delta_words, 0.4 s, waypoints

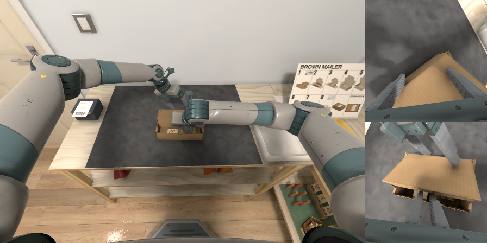R -13 605 443, -24 88 42, 97 23 7, 18. L -4 631 579, 47 88 0, 80 -42 -43, 110. Base. Head -1 52. Camera 717, 0 79 62, 100 0 0

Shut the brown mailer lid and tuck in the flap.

R right 3 down 20 near 6 tipaway 0 L left 1 down 17 near 1 tipaway 0 close 1 B500500500
